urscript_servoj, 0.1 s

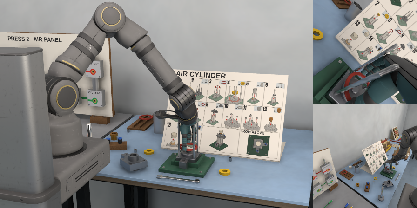R joints 23 39 -34 114 90 47 -124, 381 -281 871, 0 0 -100, 100 1 0, 56, tips 13 -2 105, 18 65 105, 4 69 105. Torso joints 582. Base. Camera -976 -688 1414, 90 34 -27, 35 -94 -2
servoj([0.4085, 0.6781, -0.5954, 1.9978, 1.5758, 0.8119, -2.1617])
rq_move(77)
set_thumb([0.013, -0.002, 0.105])
set_index([0.018, 0.065, 0.105])
set_middle([0.004, 0.069, 0.105])
set_torso([0.582])
set_base([0.000, 0.000, 0.0000])

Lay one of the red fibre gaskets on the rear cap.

servoj([0.4236, 0.7099, -0.5763, 1.9931, 1.6162, 0.8091, -2.2021])
rq_move(124)
set_thumb([0.014, 0.007, 0.106])
set_index([0.018, 0.058, 0.104])
set_middle([0.003, 0.070, 0.105])
